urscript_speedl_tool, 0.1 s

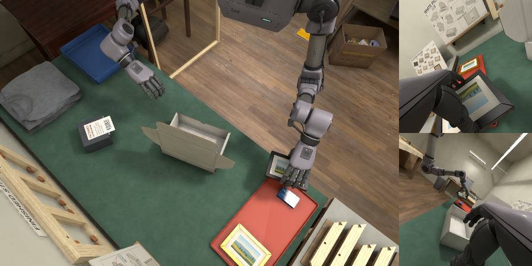R -163 865 612, 27 94 -21, 75 -34 -57, 75, tips 15 2 124, 25 92 125, 5 92 125, -15 92 122, -37 89 109. L 369 926 298, -4 99 -10, 37 11 92, 96, tips 17 10 123, 27 -117 118, 5 -117 119, -17 -117 116, -41 -106 100. Base. Camera 1047, 3 90 43, 100 -3 0

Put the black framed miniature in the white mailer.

speedl(in_tool([0.000, 0.000, 0.000, 0.00, 0.00, 0.00]), a=5) # right
rq_move(57) # right
set_thumb([0.000, 0.000, 0.000]) # right
set_index([0.000, 0.000, 0.000]) # right
set_middle([0.000, 0.000, 0.000]) # right
set_ring([0.000, 0.000, 0.000]) # right
set_little([0.000, 0.000, 0.000]) # right
speedl(in_tool([0.000, 0.000, 0.000, 0.00, 0.00, 0.00]), a=5) # left
rq_move(0) # left
set_thumb([0.000, 0.000, 0.000]) # left
set_index([0.000, 0.000, 0.000]) # left
set_middle([0.000, 0.000, 0.000]) # left
set_ring([0.000, 0.000, 0.000]) # left
set_little([0.000, 0.000, 0.000]) # left
set_base([-0.004, -0.164, 0.00])
